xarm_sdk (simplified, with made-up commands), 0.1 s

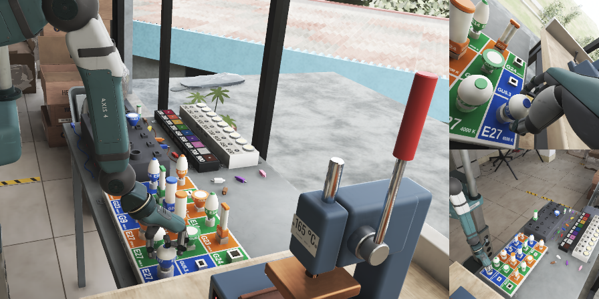R 192 492 100, 0 0 -100, 29 96 -1, 33, tips 10 13 124, 21 78 125, 6 44 70. Base. Camera 1010 195 787, -81 41 -42, 41 91 10
arm.set_servo_cartesian([191.6, 491.8, 100.0, -179.7, -0.1, 163.2])
arm.set_gripper_position(294)
arm.move_thumb(10.0, 12.6, 124.4)
arm.move_index(20.6, 77.9, 125.2)
arm.move_middle(6.3, 43.7, 69.6)
base.move(0.0, 0.0, 0.0)

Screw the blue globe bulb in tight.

arm.set_servo_cartesian([191.8, 491.8, 100.1, -179.7, -0.1, 163.1])
arm.set_gripper_position(197)
arm.move_thumb(-7.0, 20.6, 124.4)
arm.move_index(36.6, 69.9, 125.2)
arm.move_middle(6.3, 43.7, 69.0)
base.move(0.1, 0.0, 0.0)
